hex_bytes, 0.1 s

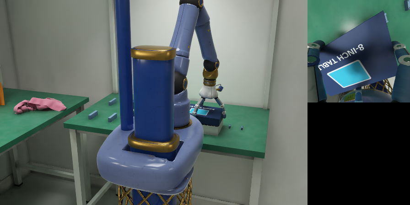R 256 583 1520, -5 100 0, 18 1 -98, 142, tips 0 -91 140, 74 42 143, -80 46 139. Base. Camera 1463, 0 32 95, 100 1 0

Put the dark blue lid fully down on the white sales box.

8077FF81B8038057F5000800800800800800800800800800800800800
